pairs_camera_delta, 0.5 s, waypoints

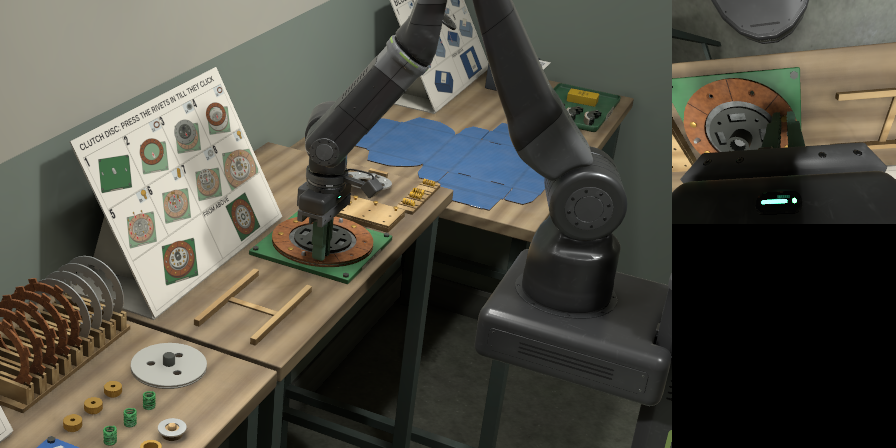R -25 45 1913, -7 89 45, -43 38 -82, 8. Base. Camera 939, 7 -89 -45

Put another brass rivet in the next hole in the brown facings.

position x=+0 y=+2 z=+1 rotation rx=+0.0 ry=+0.0 rz=+0.1 grip=+15 | base forward=+0 left=+0 turn_left=+0.0
